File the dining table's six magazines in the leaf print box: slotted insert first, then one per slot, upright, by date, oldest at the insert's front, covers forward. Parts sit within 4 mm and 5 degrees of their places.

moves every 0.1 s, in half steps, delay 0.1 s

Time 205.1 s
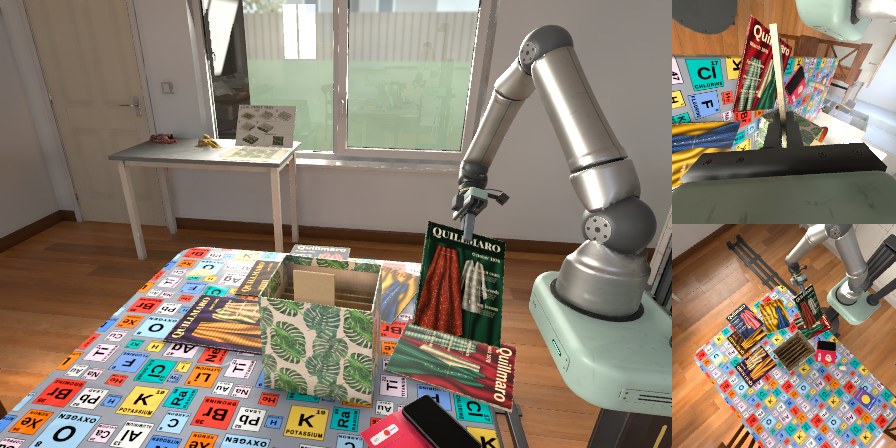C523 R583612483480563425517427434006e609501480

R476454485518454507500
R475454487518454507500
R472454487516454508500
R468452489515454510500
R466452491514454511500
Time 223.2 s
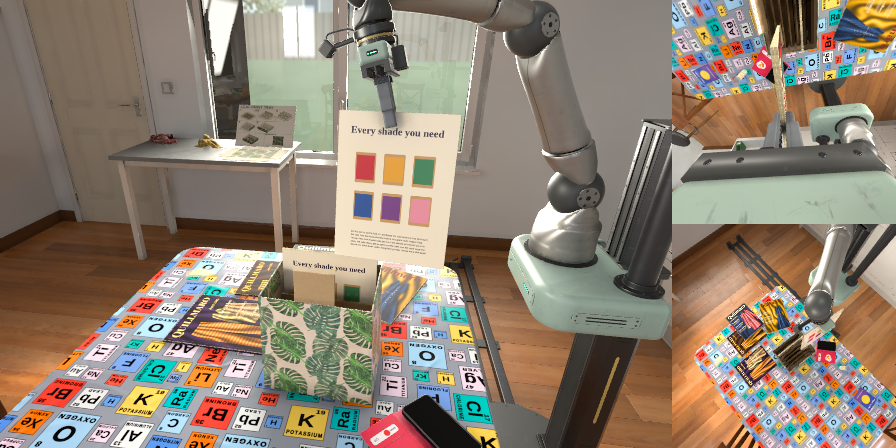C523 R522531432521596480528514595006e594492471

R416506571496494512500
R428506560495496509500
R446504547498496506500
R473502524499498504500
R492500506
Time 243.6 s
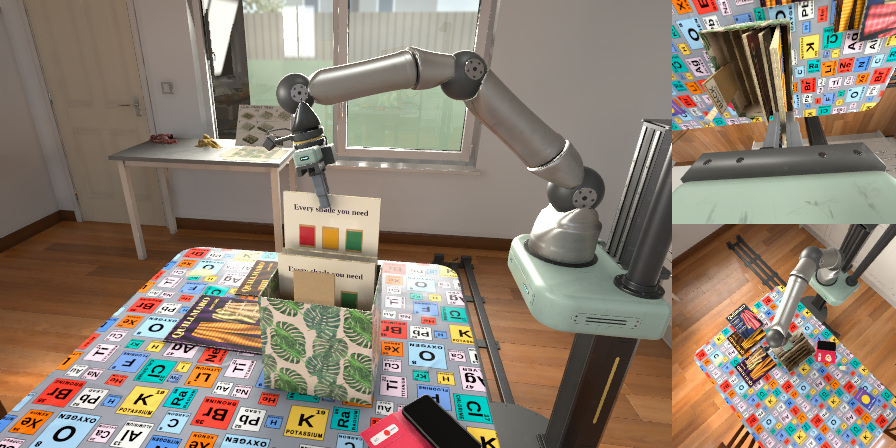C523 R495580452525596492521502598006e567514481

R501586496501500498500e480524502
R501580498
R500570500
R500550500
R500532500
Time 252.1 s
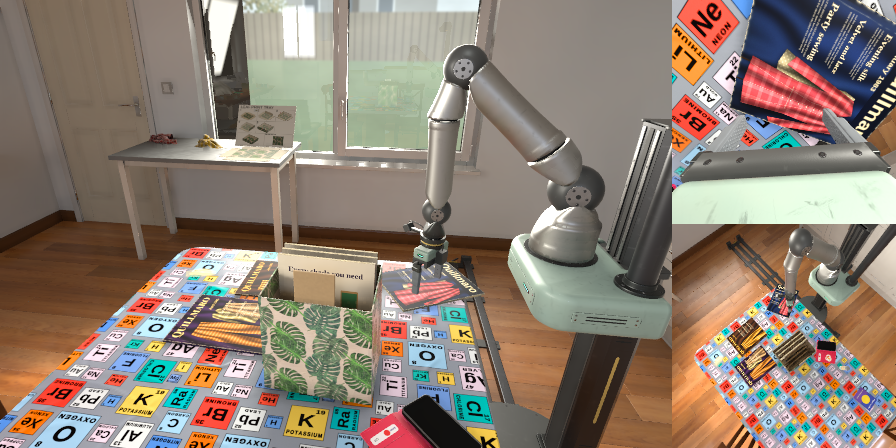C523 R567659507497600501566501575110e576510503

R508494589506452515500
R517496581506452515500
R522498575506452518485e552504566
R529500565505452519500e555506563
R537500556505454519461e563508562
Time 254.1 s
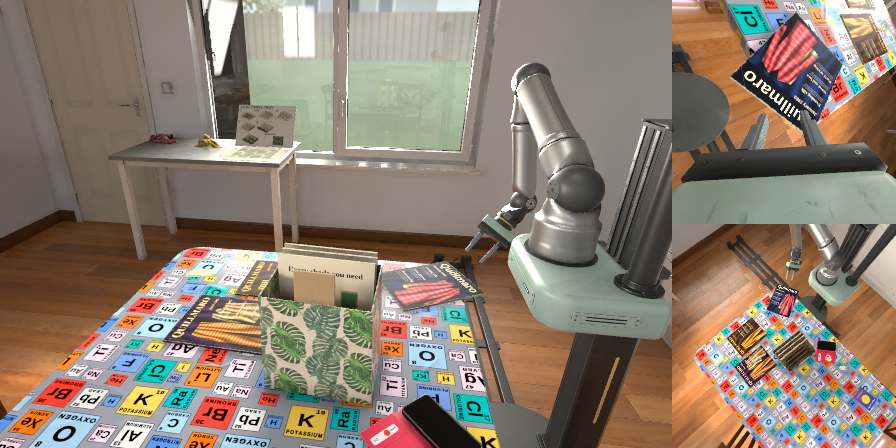C523 R612654536434571476428448546046e640522554

R526512475530470530500e571540517
R517516473532472531500e566548518
R508518471532472531500
R500520469528476528500
R494520469524480527500
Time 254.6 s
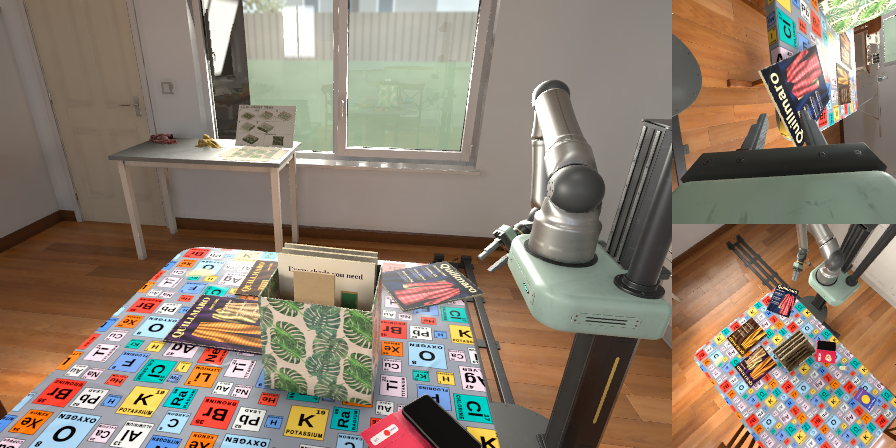C523 R619657529422557474439421507046e659535559

R493516474521484522500
R495512481516490515500
R496506489508494509500
hold
hold
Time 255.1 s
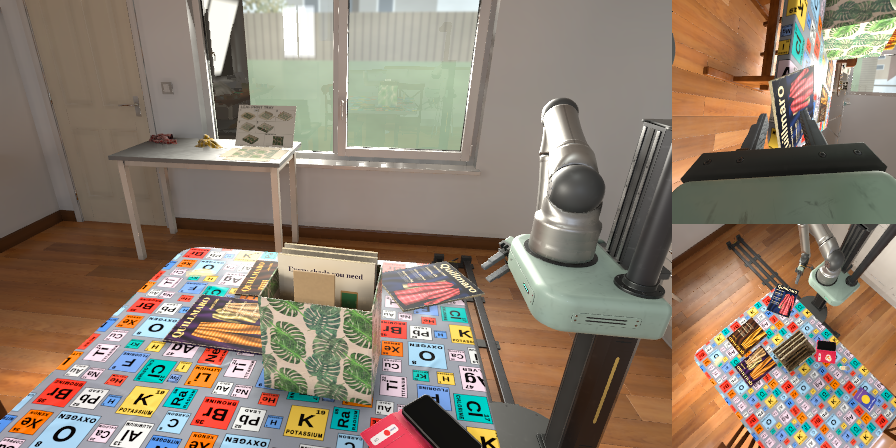C523 R617661523416547473456412485046e668546561

R498508499496500512500
R496516499491500524500
R493522499488500534500
R491524498486498540500
R493524499486498540500
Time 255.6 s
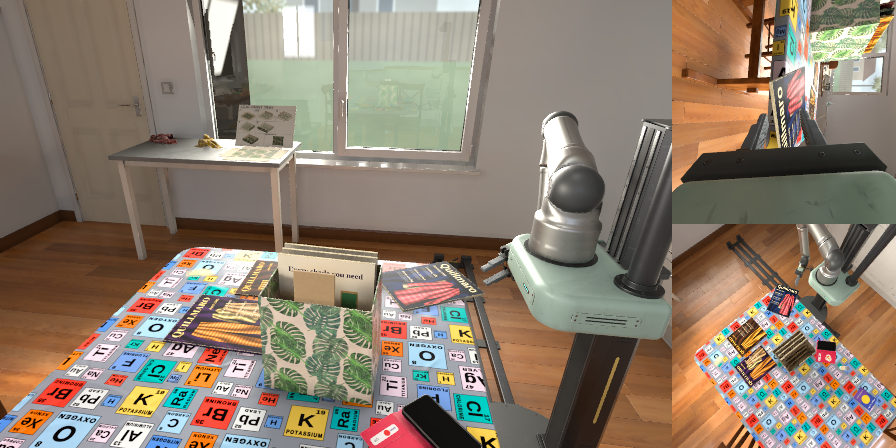C523 R616663523411535470467406489046e672559563

R490522500488500537495
R474518491491500526500
R457512486494500513497
R451506484
R456504485
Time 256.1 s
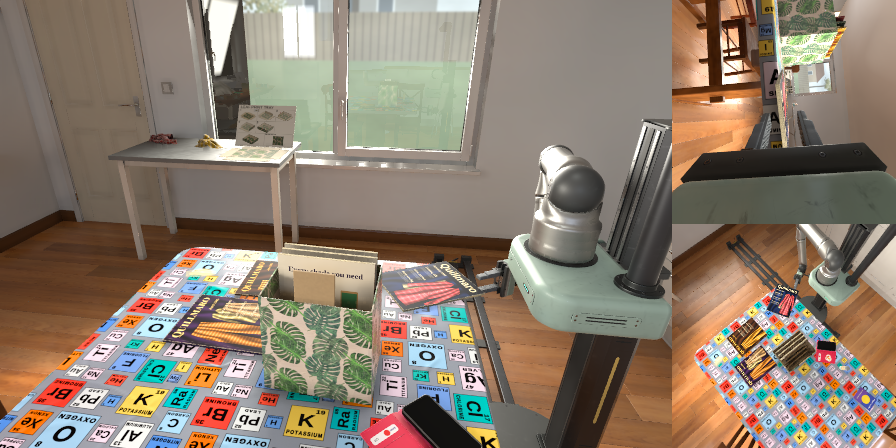C523 R610670521406500467499400500038e674582563

R472502490
R493502496500500500462
R500500500
hold
hold
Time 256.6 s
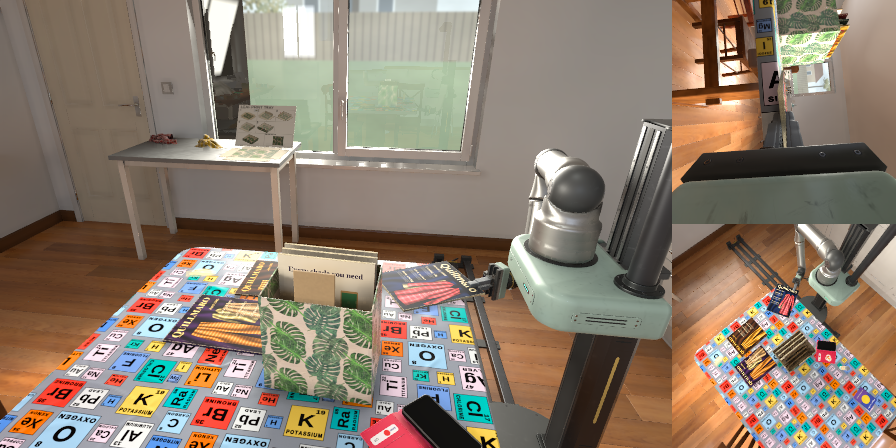C523 R604670518406500467500400501006e672585564

hold
hold
R502488501
R503474503
R504460501
R502452504500502503500
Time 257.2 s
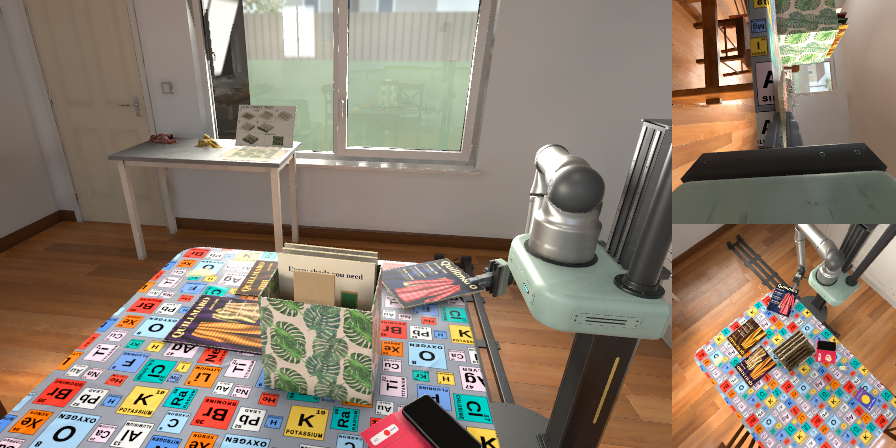C523 R604667519405502467498400501006e672581564

R483450525497506497500
R459452547492512494500e492442501
R444448563491516492500e484434500
R436440572490518490500e477422497
R428438573490518487500e465410495
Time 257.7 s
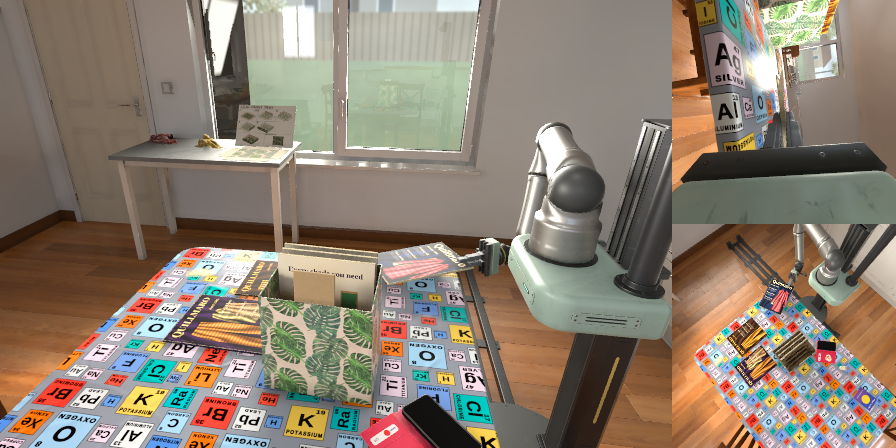C523 R595653530403508478490401507006e670564564

R426436569489520486500
R421436559490520484500
R417436551491520482500
R413436543491520480500
R411436536491520477500
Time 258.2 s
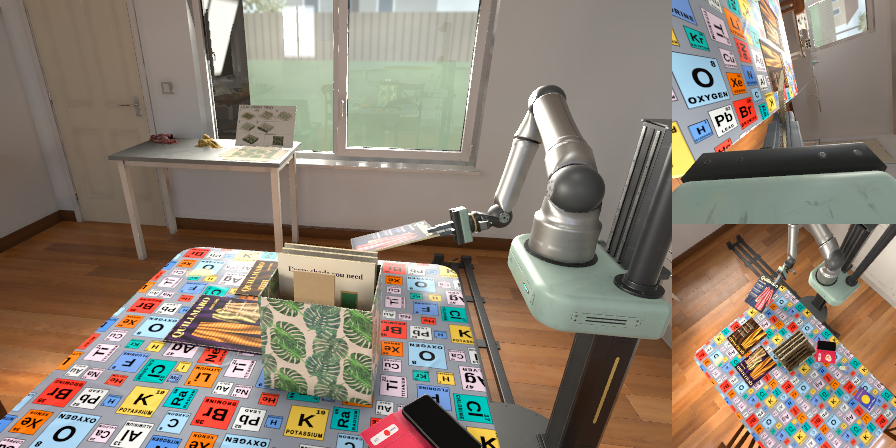C523 R573635547404526496474406521006e656537560

R409436523491520477500
R407434512489522476500
R411432502487524474500
R412430490487526474500
R417428481486530476500
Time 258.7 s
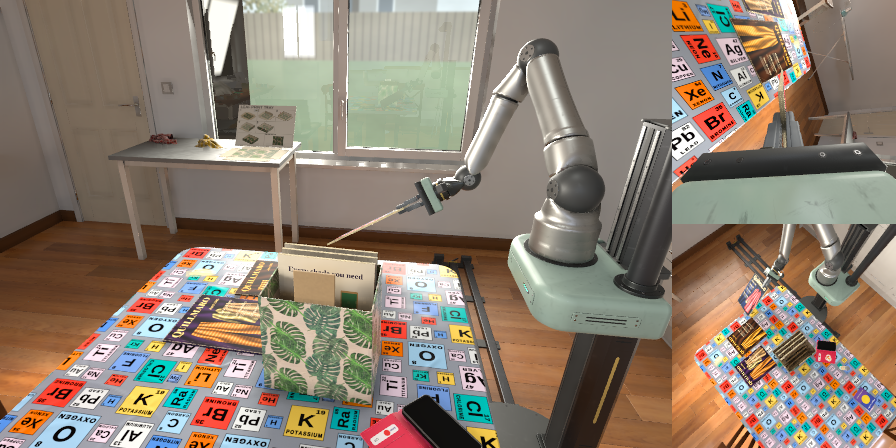C523 R548618551416553512455420540006e634506540

R423424471485532477500
R430422459484530482500
R437424451483530486500
R453434454485526490500
R465444458488518493500
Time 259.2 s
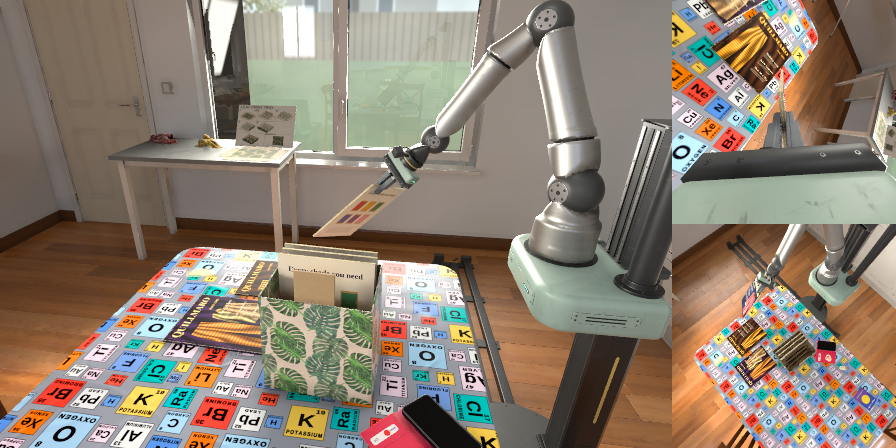C523 R528598541436573524456439566006e621487507

R471452463489516494500
R470444452485518493500
R467432437482520490500
R469424431482522490500
R470420423482522490500
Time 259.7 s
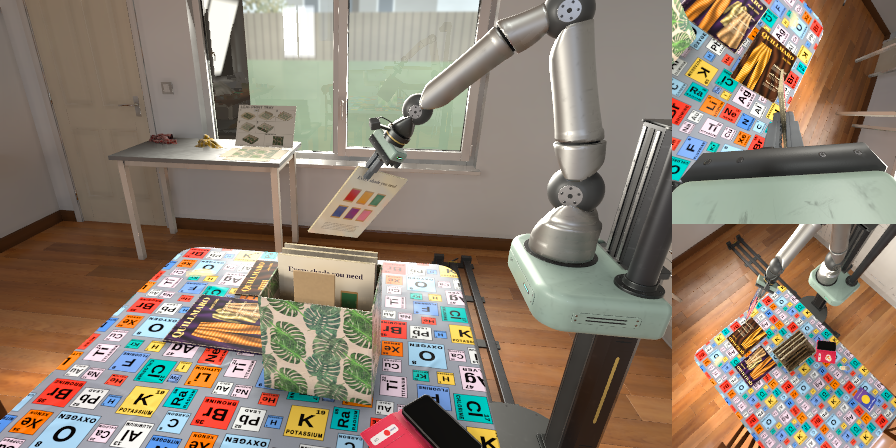C523 R520582526449583522465456583006e620483487

R475420420480520489500
R480420417480520489500
R483420416480518489500
R484420415480516489500
R486420416480516489500
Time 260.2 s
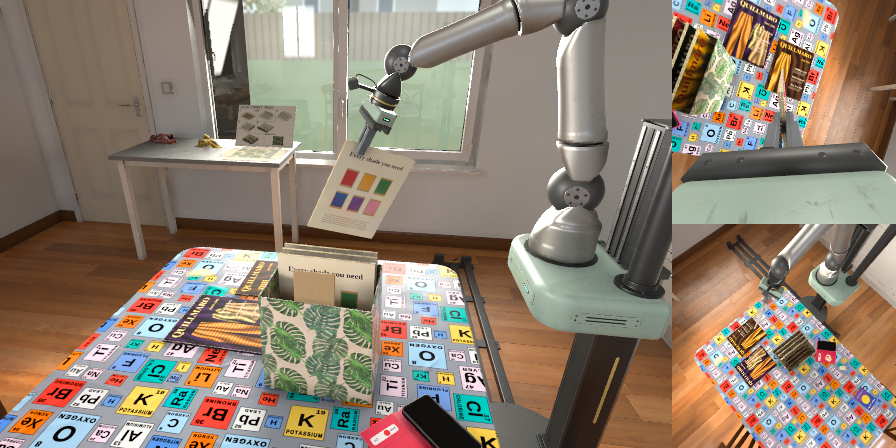C523 R514559503464592513479478595006e622482480

R486420416482516488500
R486420413480516486500
R481422412480516486500
R474428412480516486500
R467434408480518486500
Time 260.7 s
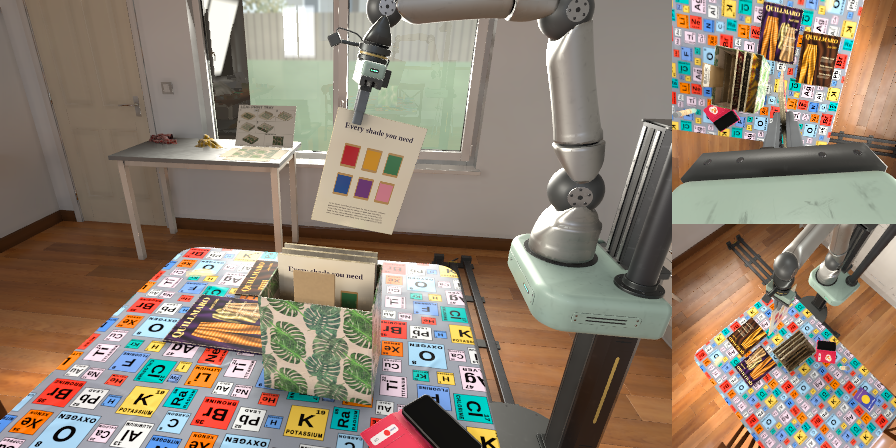C523 R510536478479598499494499600006e615483480

R455450406482518488500
R441472405484520492500
R431494407484520495500
R426514414485518496500
R430522425488516498500
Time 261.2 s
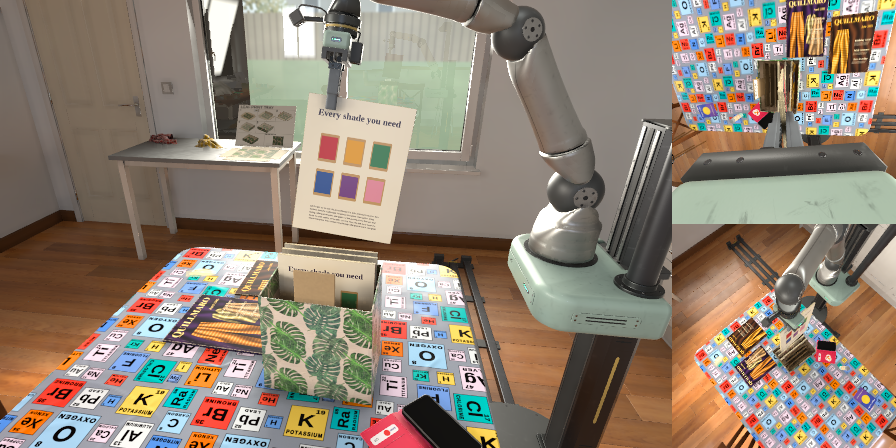C523 R495528452487598486513516598006e592493477

R441522439493512499500
R465514461496508499500
R484506485
R498498499497500500500
hold
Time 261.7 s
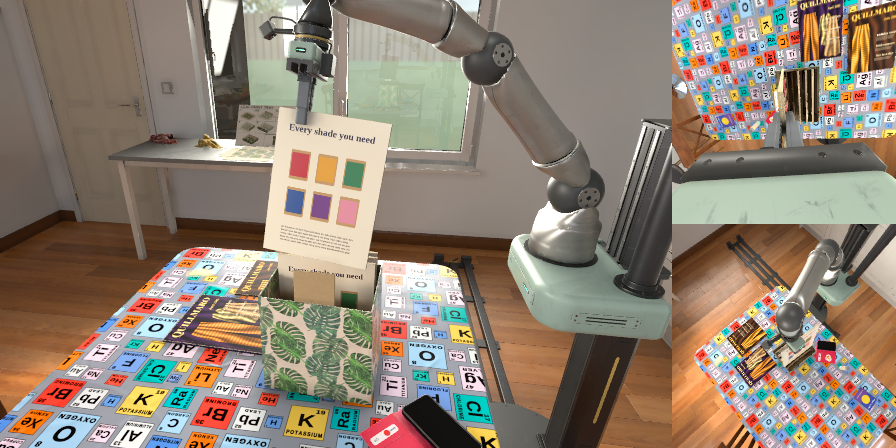C523 R484532441486597482521520596006e576505470

hold
R498528490504500495500
R496554479508500494500
R496562473509500495500
R501554480508500496500
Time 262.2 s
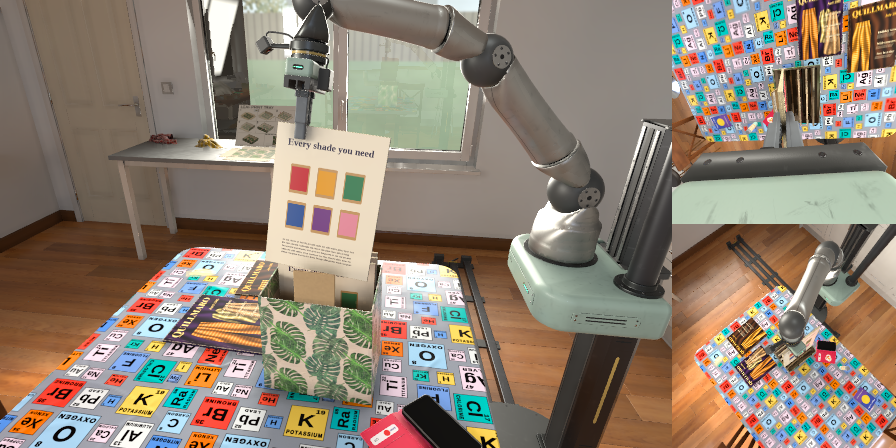C523 R484540437489598486522516596006e575505469

R504540485505500497500
R506530489504500498500
R506526492
R504526493503498497500
R494532492504498493500
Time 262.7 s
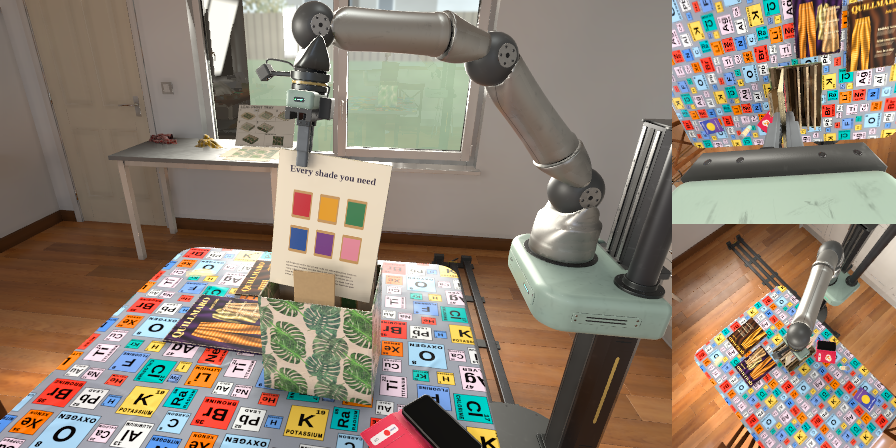C523 R485551434490599491522511597006e576505466

R484540492502500491500
R479544494502500491500
R478548495503500490500
R482548493504500493500
R488548493502500494500
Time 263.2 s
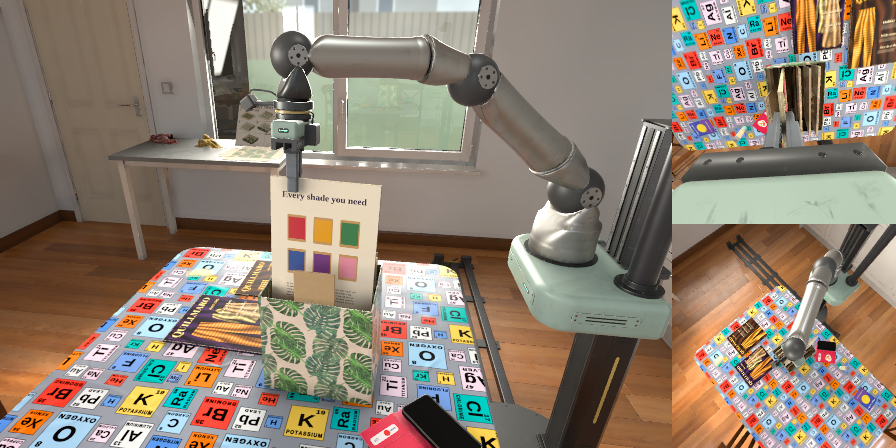C523 R480563432498600494522506597006e567514463

R495556491503500497500
R495570491504500498500
R498578490505500497500
R499584492
R501588493503500497500
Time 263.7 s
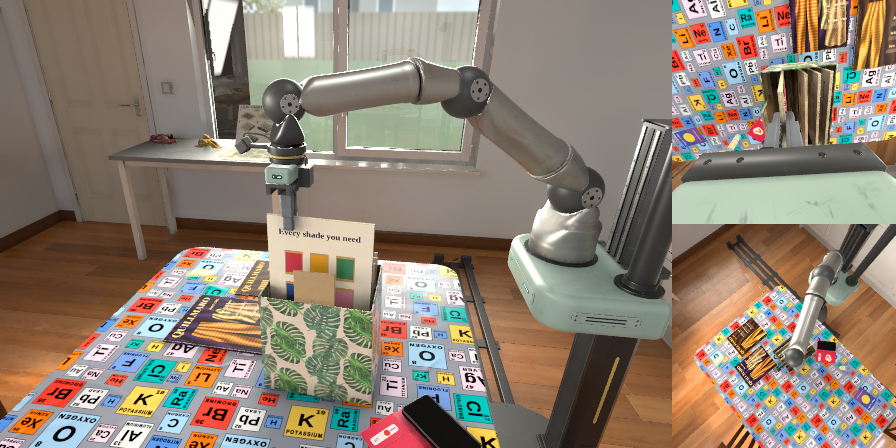C523 R478580430500600498522502597006e563520460

R503586497
R500580497e486522504
R501568498e485522506
R503550500
R501530498
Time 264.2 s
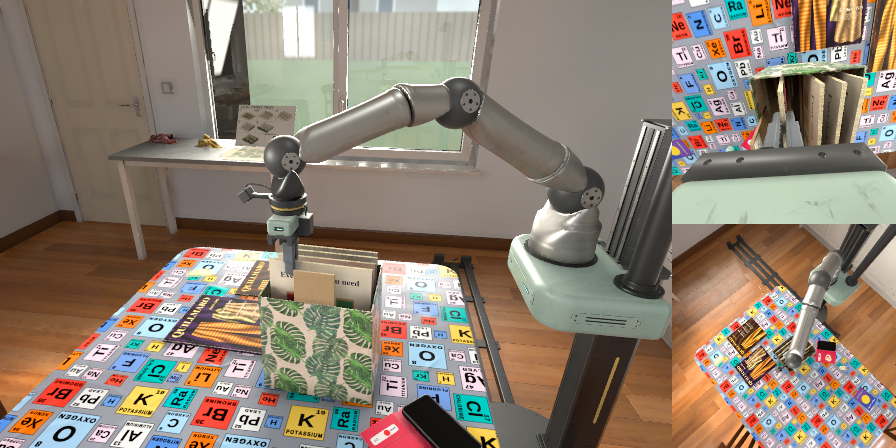C523 R478605429501600499522501597006e560525460

R500514500
R500506500501500498510
R500504500502500501507
hold
hold
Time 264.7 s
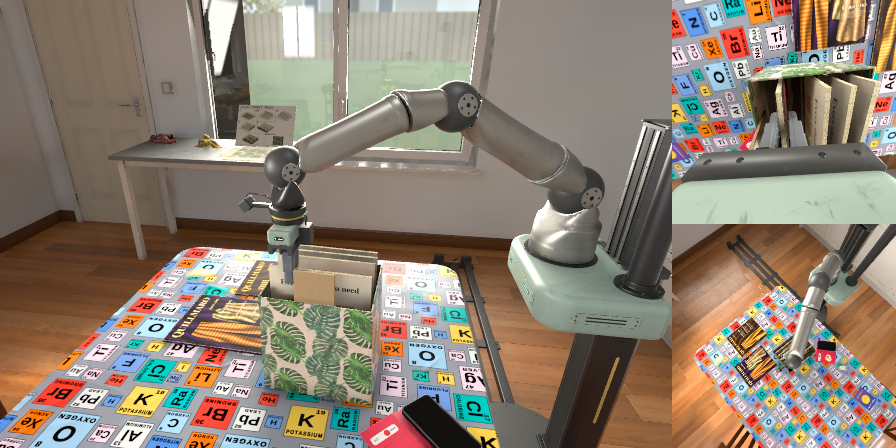C523 R478608428501600500522500597013e559527460

hold
hold
R500474500
R500444500
R498426506
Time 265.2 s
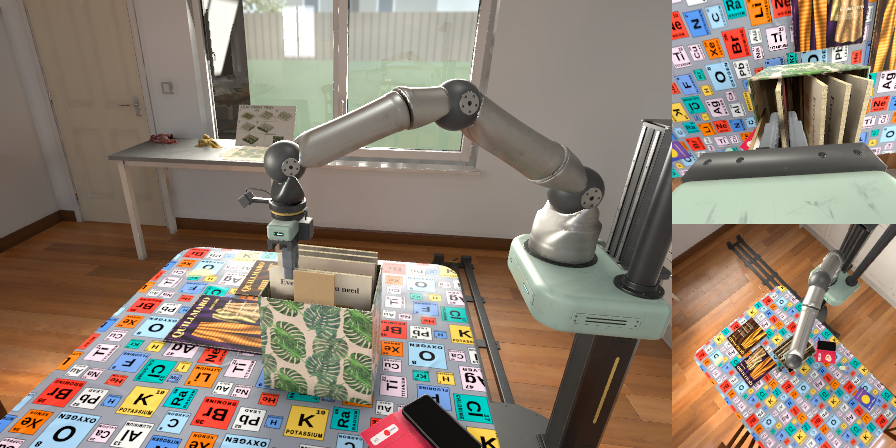C523 R478603429501600500522500597013e560526460

R491424521502502501500
R476446558502510504500
R464476592502514510500
R461498608502516510500
R467510607502518510513
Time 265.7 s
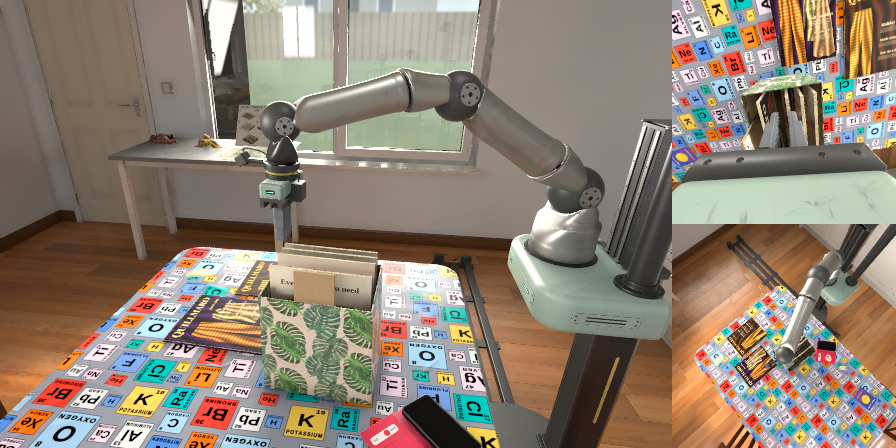C523 R472590444496600501530500595013e561522464

R475528606501516508500
R485540604501516506540
R494552599499514504540
R502560592500512503540
R512566590499512502540
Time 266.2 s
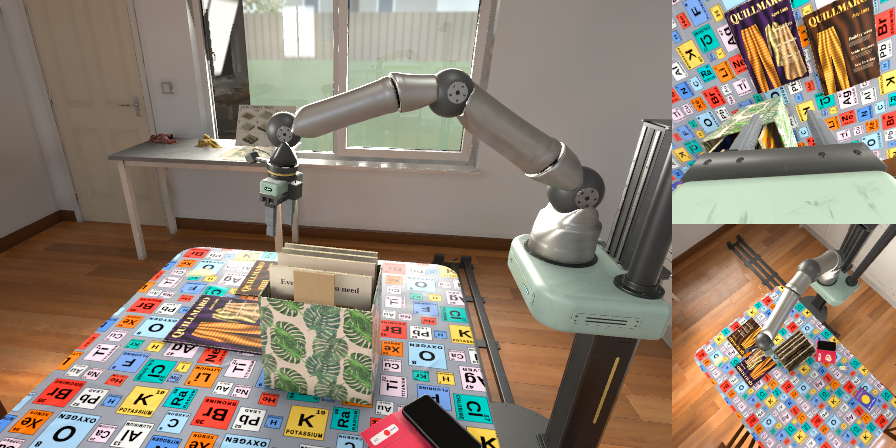C523 R467600472491600503544502590080e561522477

R519572585497512500515
R525574580498510499500
R530576577500508497500e499512546
R535578575498508496500
R539578573498508496500
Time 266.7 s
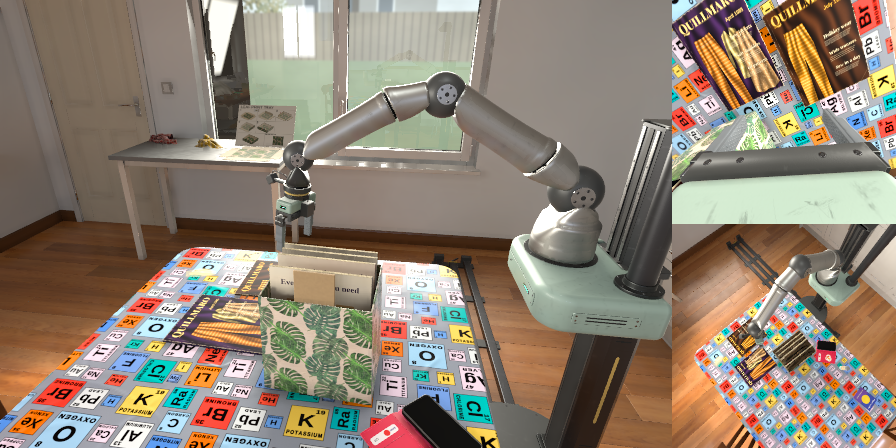C523 R474621495492600502552502585110e561524489

R541576570498508496500
R544576569498506496500
R544576572497506495500
R544576569498506493500
R540574571499506494500
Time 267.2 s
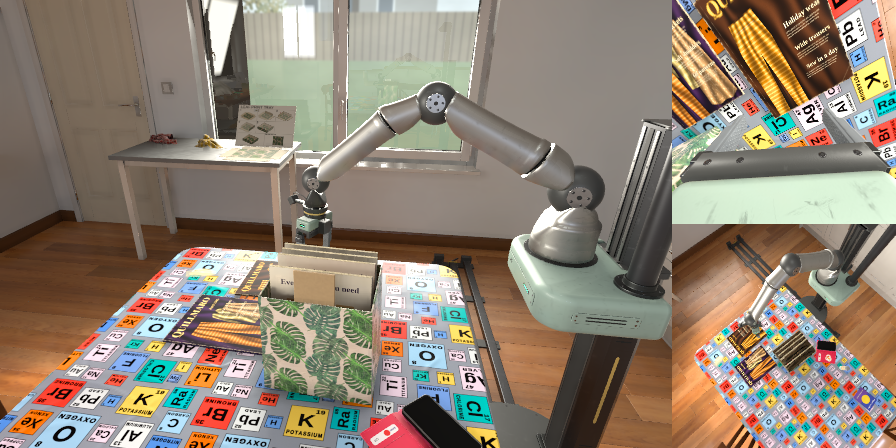C523 R486643516497600500558502581110e560530501

R537570569498508496500
R529558560498508499500
R520544548
R510522526500502500500
hold
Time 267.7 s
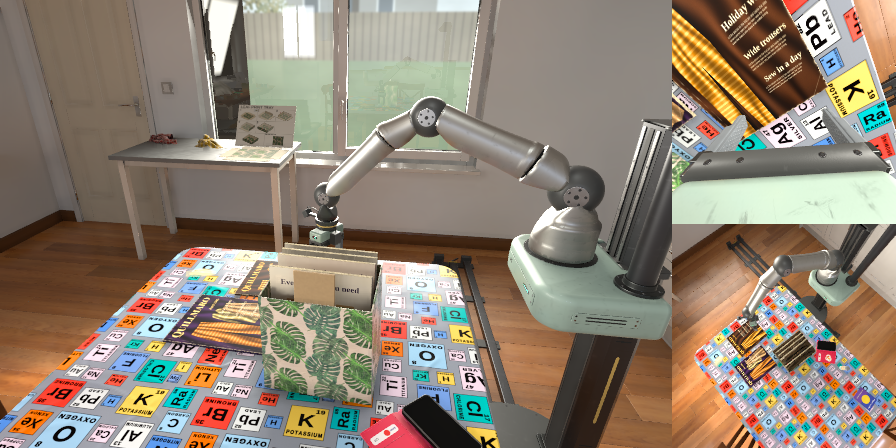C523 R494659532500600499562501578110e559540512

R500500500
hold
R500504500
R500528500
R500554500
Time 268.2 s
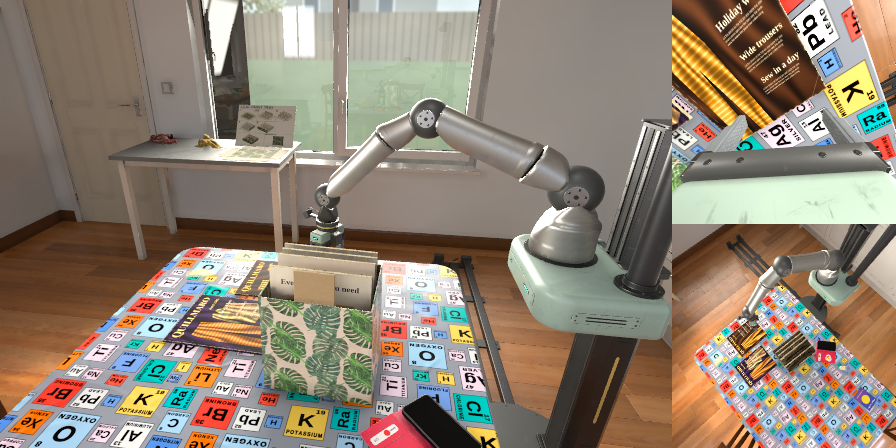C523 R494660532500600499563501578110e559541513

R500556500
R504538501500498500500
R528520513500496500500
R553508523500494500500
R573506524501492498500
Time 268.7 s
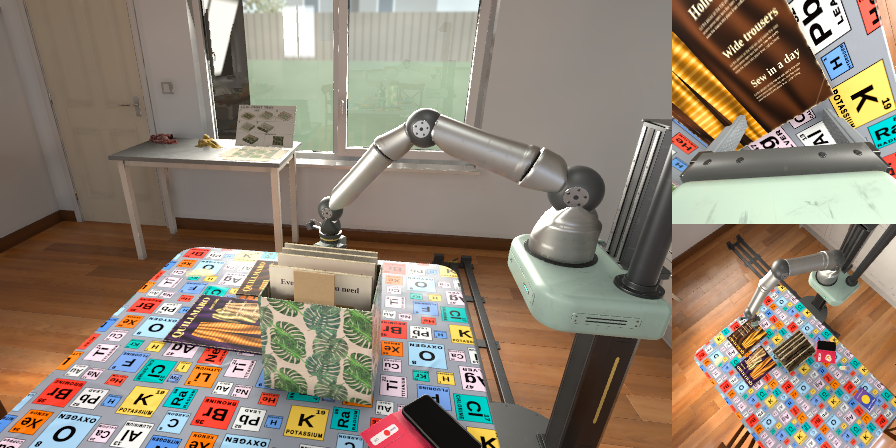C523 R498670533499600499561502579110e558547515

R579506518503492497500
R580506509503490497500
R583506503501490496500
R584506499501486496500
R583506496503482497500
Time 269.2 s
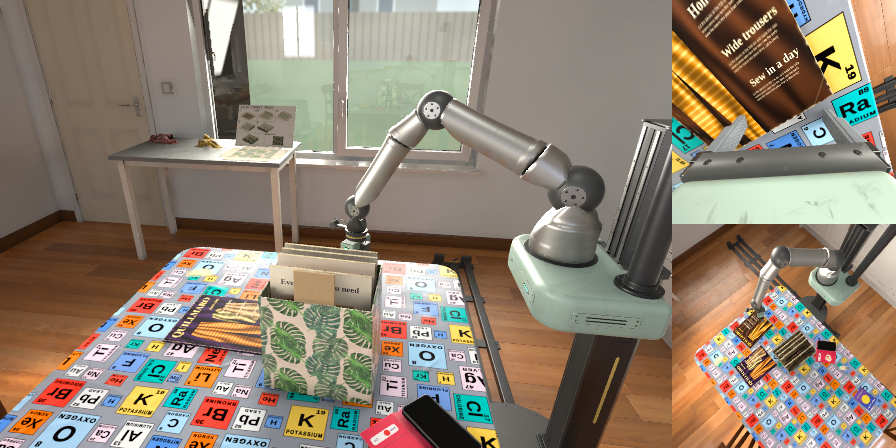C523 R518670537499600498554502584110e565537520

R585506494503476497500
R583506493501470496500
R580506490503464497500
R576506490503458497500
R567506490503454497500
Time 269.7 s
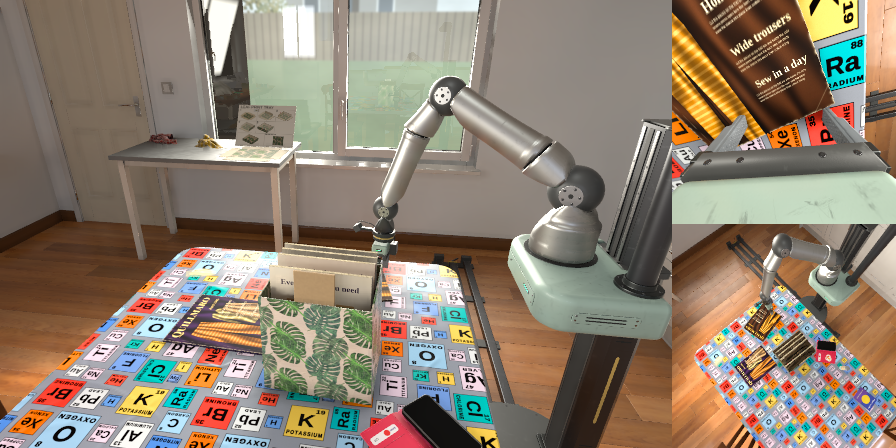C523 R539670535499600499529502596110e573529524

R557506490501452498500
R547506487503452497500
R537506486503452497500
R528506484503452500500
R522506482503452500500
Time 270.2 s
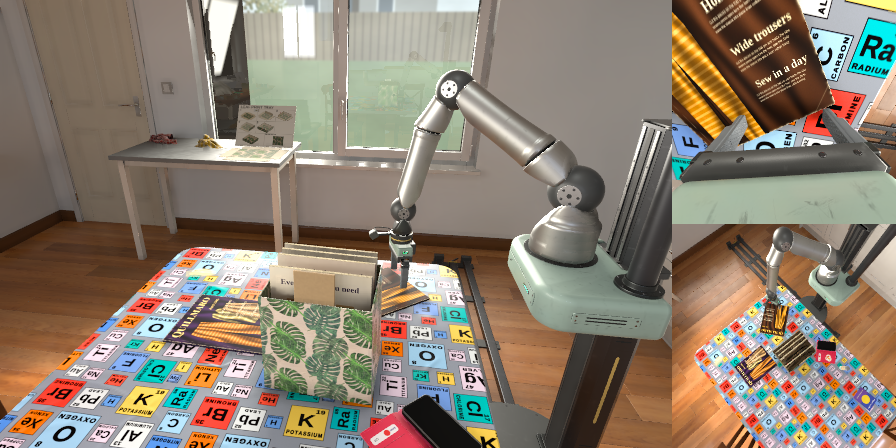C523 R552670531500600498485502599110e578525527

R513506477503450500500
R507506475503450500500
R504506473503450500500
R503506468503450500500
R498506465503450500500
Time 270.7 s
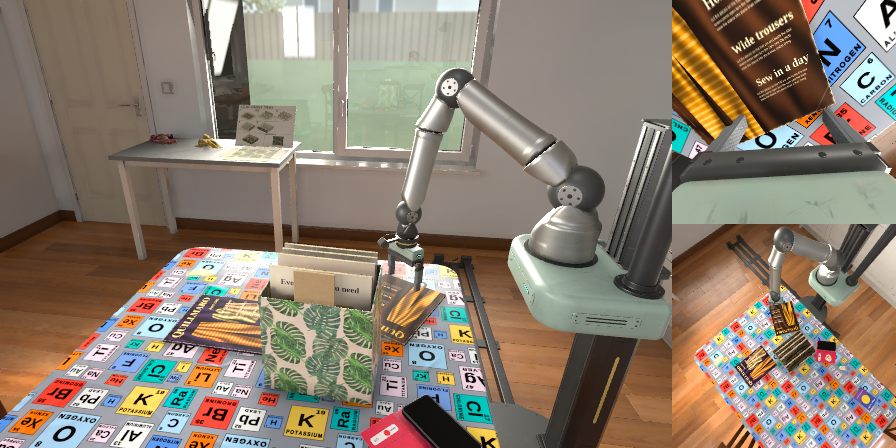C523 R554670525501600498443502582110e577524525

R496506461503452500500
R494506457502452501500
R494506454502450501500
R492506450503450503500
R490506443500452503500
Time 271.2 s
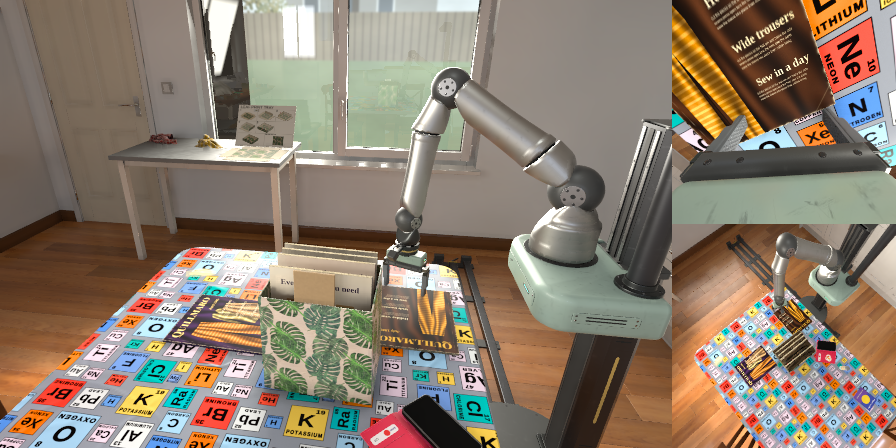C523 R553670513502600500413502549110e572523517

R491506436500450503500
R492506437502450504500
R491506436500454503500
R491506438500458503500
R492506450499466504500
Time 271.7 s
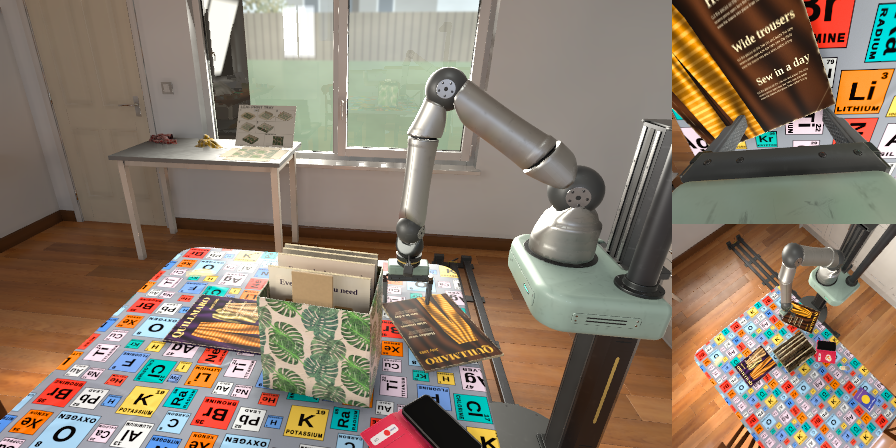C523 R552670497502600500400502506110e566522503

R493506461499474504500
R495506481499486504500
R495506491
hold
R494506498
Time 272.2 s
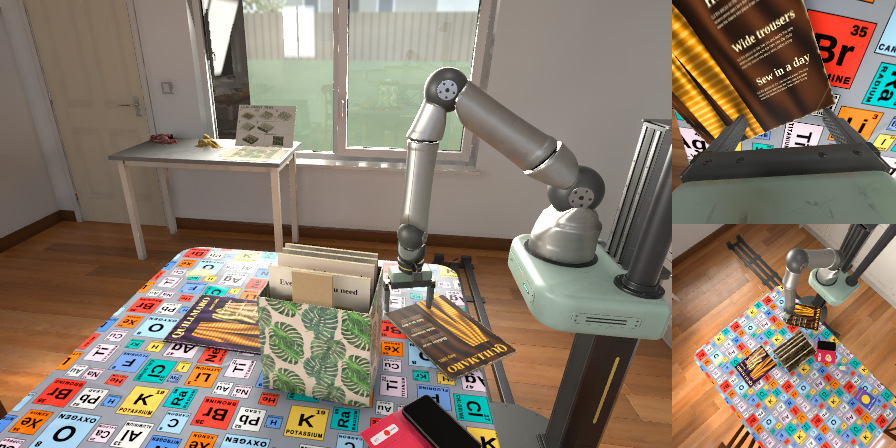C523 R552670490502600501400502490110e563522495

R494502498
R494484498e510486500
R494464501e528470520
R496452502500500503500e539462532
R497456500e539468532
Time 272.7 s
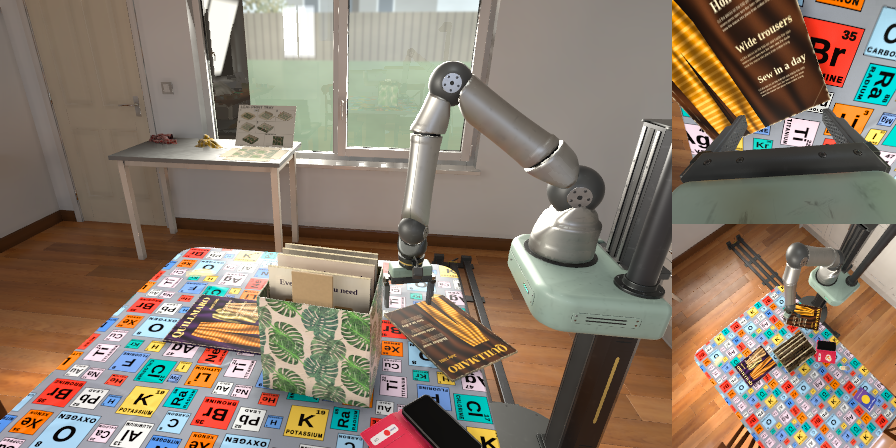C523 R551665490501600500400501490110e566519498

R500474500e523482519
Re506494508
hold
hold
hold
B500491500
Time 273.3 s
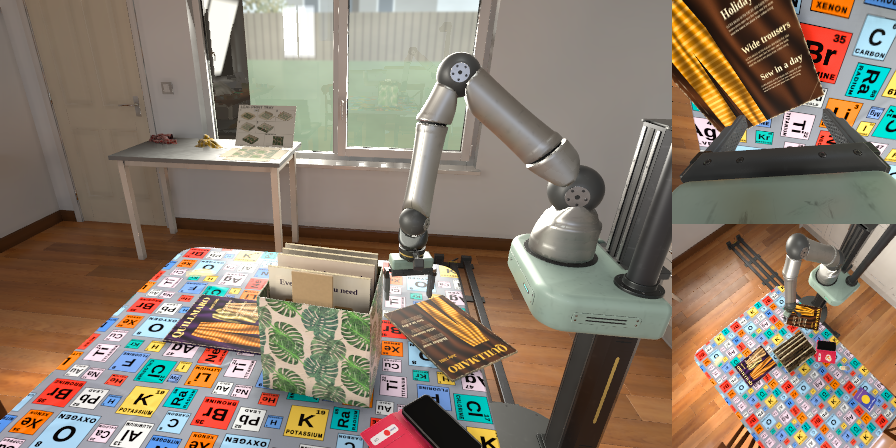C523 R551660490501600501400501490110e572514502

B500475500
B500462500
B500459500
B500466500
B500481500
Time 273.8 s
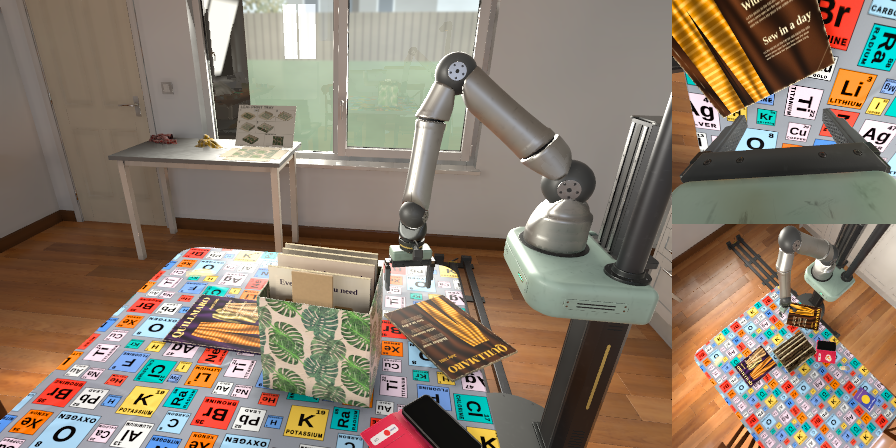C523 R553660504501600501400501490110e574514516

hold
hold
hold
hold
hold
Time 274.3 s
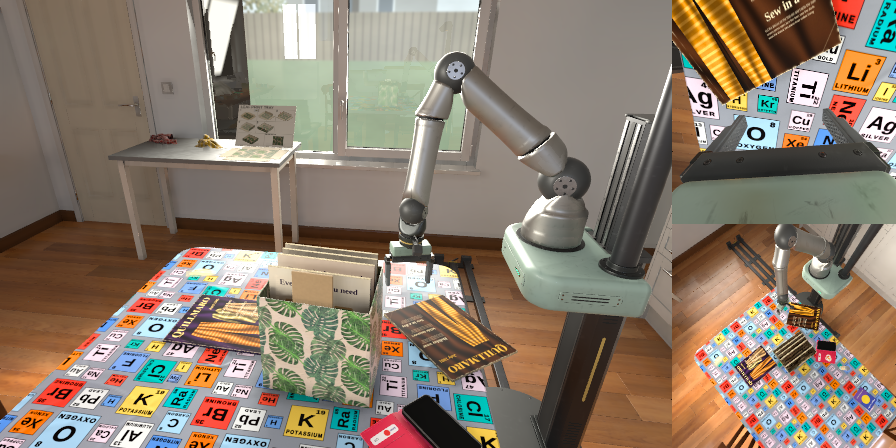C523 R554660508501600500400501490110e574514521

R511490470508508499500
R522478438517518498500
R528472412524526499500e501472366
R534474404529530503481e508478367
R535476400532532508500e517486362
